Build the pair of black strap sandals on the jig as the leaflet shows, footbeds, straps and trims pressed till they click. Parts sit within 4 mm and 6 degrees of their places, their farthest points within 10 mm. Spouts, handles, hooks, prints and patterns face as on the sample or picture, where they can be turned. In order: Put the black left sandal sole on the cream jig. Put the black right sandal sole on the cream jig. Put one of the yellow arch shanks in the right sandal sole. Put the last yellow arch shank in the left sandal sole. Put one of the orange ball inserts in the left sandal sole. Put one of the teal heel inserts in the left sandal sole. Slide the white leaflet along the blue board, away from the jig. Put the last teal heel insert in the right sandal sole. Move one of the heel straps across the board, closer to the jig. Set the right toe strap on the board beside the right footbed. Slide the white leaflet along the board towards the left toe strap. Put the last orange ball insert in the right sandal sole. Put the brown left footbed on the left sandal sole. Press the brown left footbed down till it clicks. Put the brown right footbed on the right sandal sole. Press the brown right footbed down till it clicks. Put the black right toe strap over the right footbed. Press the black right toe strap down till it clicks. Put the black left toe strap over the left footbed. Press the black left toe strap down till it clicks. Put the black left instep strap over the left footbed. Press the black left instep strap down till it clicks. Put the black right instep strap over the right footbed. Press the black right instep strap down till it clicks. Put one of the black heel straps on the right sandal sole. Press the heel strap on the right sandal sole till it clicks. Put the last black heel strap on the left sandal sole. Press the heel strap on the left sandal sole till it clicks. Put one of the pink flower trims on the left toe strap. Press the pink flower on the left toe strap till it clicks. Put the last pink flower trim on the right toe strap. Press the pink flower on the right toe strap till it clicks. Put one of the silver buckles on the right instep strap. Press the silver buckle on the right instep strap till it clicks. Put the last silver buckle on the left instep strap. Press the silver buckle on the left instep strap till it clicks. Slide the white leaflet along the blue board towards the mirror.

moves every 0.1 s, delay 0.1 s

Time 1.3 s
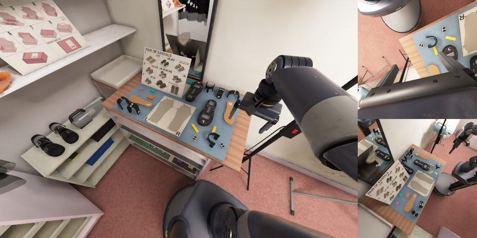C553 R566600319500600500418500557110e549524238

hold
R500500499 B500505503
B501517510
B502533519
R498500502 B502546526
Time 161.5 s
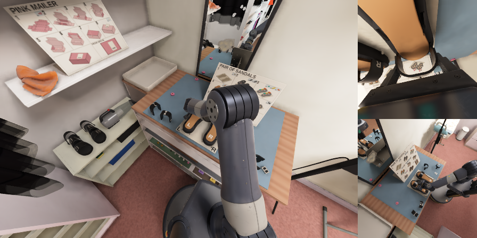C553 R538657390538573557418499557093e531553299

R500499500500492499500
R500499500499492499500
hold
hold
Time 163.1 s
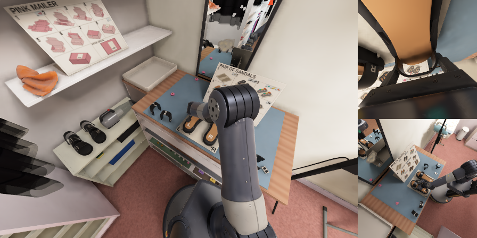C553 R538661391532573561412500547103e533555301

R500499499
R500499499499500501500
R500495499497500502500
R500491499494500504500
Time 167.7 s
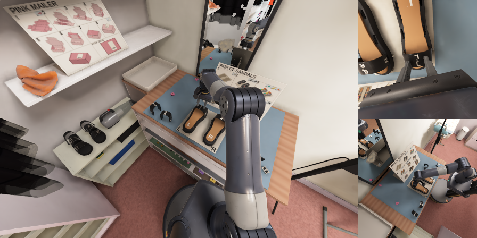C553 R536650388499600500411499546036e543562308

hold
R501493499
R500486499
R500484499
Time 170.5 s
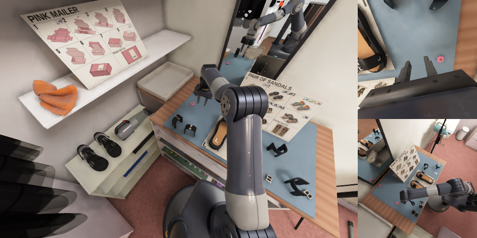C553 R536644388499600500411499546036e543560307

B500569500
B500567500
B500563500
B500559500
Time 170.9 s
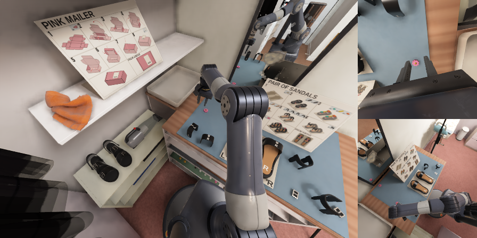C553 R536644388499600500411499546036e543560307

B500552500
B500547500
B500539500
B500530500
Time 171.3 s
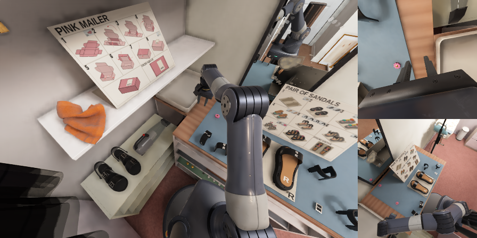C553 R536644387500600500411500546036e544560306

B500521500
B500512500
hold
hold
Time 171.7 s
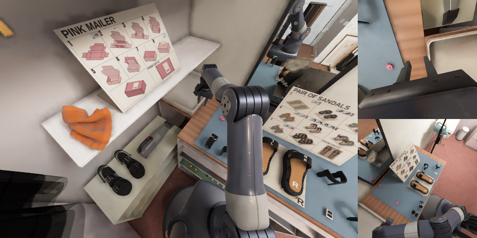C553 R536644387499600500411499546036e544560307

hold
hold
hold
hold
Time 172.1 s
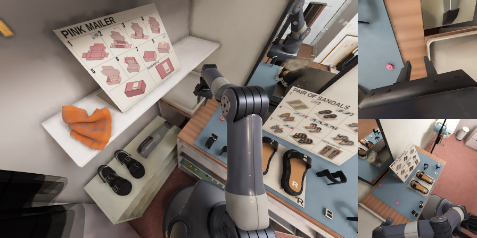C553 R536644388499600500411499546036e543560307

hold
R502493490500501500511
R504487479500502500500
R508487463500504500500
R510492451500506500500
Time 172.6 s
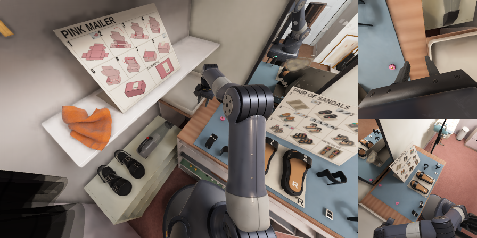C553 R537641382499600500412499548047e544552300

R512496443500507500500
R512499441500506500500
R513502439500506500500
R512505439500507500500
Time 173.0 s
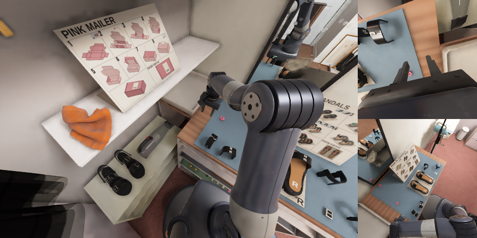C553 R542640358499600501417499556047e547537282

R512509442499507500500
R511512447499506500500
R508514461499504500500
R505513476499502500500
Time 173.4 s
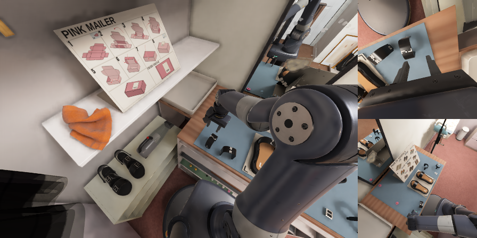C553 R547644335499600501423499564047e549531270

R503509489
hold
hold
hold
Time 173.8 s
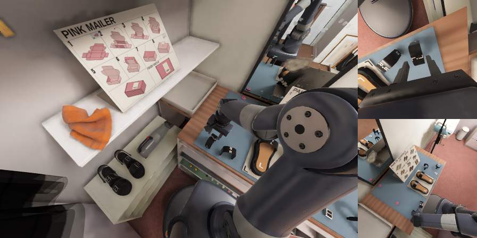C553 R548647331500600500424500565047e549531270

hold
R501511499
R501522499501501500500
R501522499
R500514499
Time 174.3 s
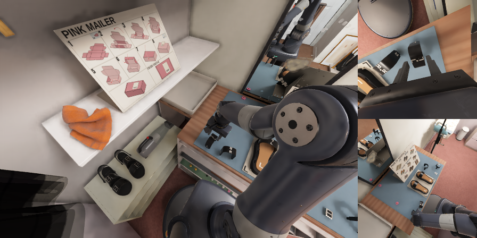C553 R548653331500600501424499565047e549533274

R500507499
hold
hold
hold
R501500499500500500460
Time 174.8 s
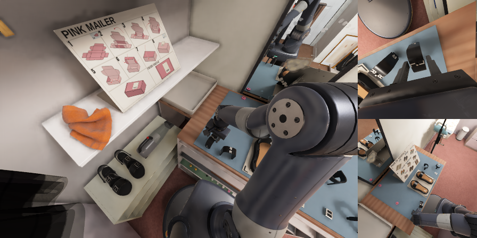C553 R548656331500600501424499565047e549534275

R501500499500500500460
R500499499500500500460
R500499499500500500464
hold
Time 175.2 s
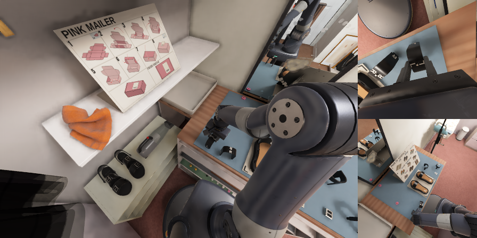C553 R548656331500600501424499565035e549534276

hold
R501493499
R502482499
R507469498500504500500
R517458495500510500500
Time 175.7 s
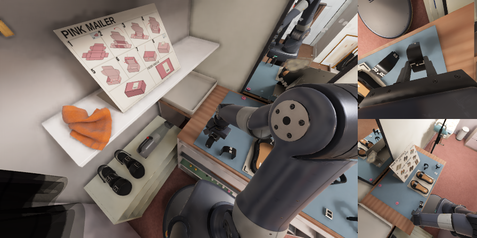C553 R549651331500600501425499566035e549531270

R529455491500517500500
R541461486500524500500
R549470484499529500500
R552479483499531499500
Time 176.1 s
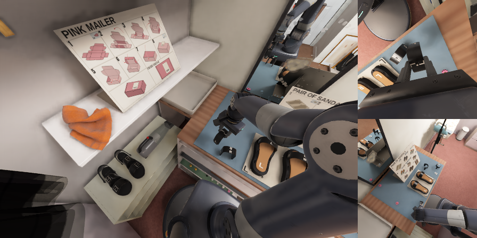C553 R563634327499600501447499585035e553527257

R552487483500531499500
R553493483500531499500
R554498483499532500500
R553503483499531500500
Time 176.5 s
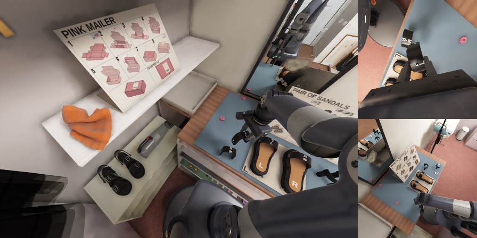C553 R585629320500600500491500600035e558526254

R553508483500531499500
R553513483500532499500
R549520485500530499500
R542528487500525499500
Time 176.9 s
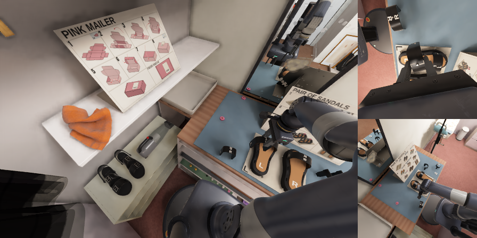C553 R608632313499600500537500593035e567529257

R530530491500517499500
R516525495500509499500
R506516498500504499500
R501507499
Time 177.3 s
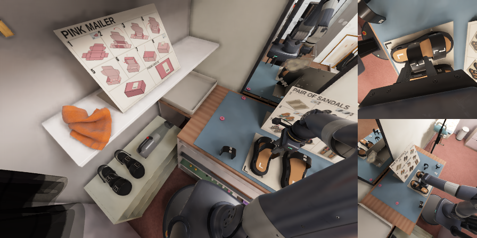C553 R618644310500600500557500582035e574532262

hold
R500500499
hold
R500501499
R500503499500501501500
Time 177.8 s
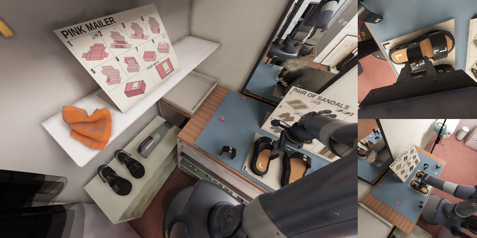C553 R619645310501600500557500582035e574532262

R499505499
R500506499500501500500
R500507499
R500508499
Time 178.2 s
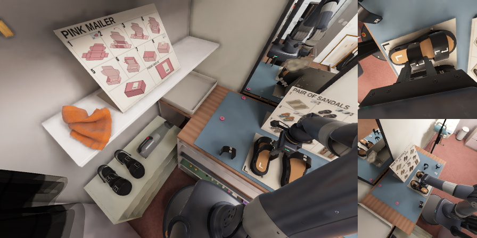C553 R619647310500600500558500581035e576533264

R499506499
hold
R500501500
hold
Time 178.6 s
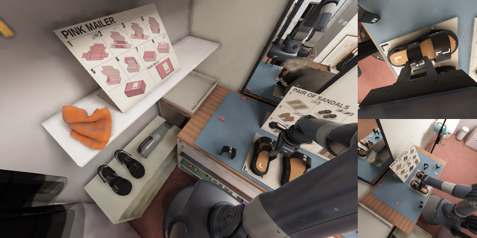C553 R619649310500600500558500581035e576533264

hold
R500501499500500500510
R500501499500500500509
hold
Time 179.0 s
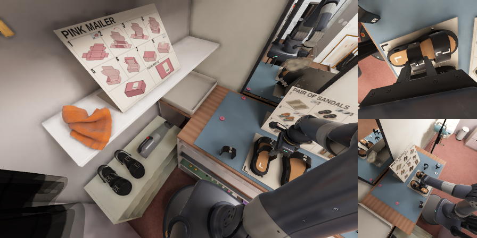C553 R619649310500600500558500581041e576534264

hold
R500497500
R500492500
R500488499
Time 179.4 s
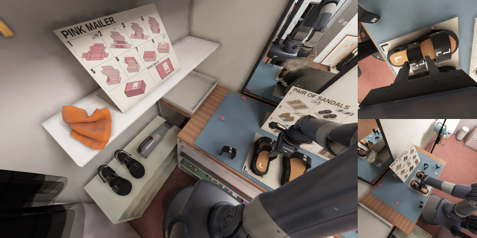C553 R619649310500600500558500581044e576533264

R500488499
R500491499500500501500
hold
hold
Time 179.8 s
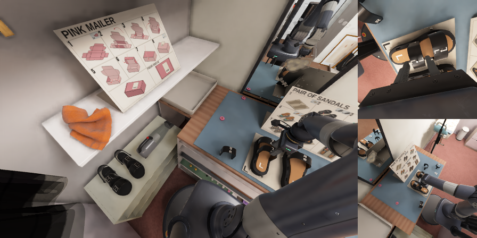C553 R619644310499600500558500581044e575532262

hold
hold
R500500499500500500474
hold
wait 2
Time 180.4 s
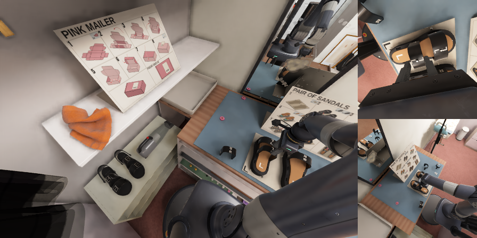C553 R619645310499600500558501581029e575532262

hold
hold
R499500500
R499505500501500500500
R499510499501500499500
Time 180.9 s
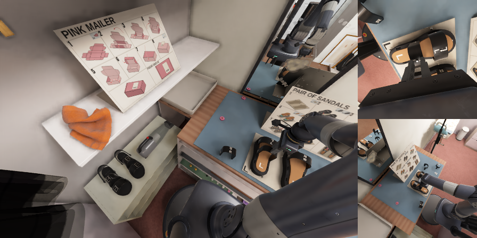C553 R619645310499600500558500581018e575532263

R500513499
R500516499
R500519499
R500520499
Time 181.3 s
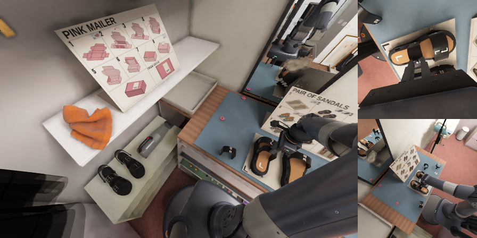C553 R619646311500600501558499581018e576533264

R500521499
hold
R500520499
R500518499
R500512499
R500506499
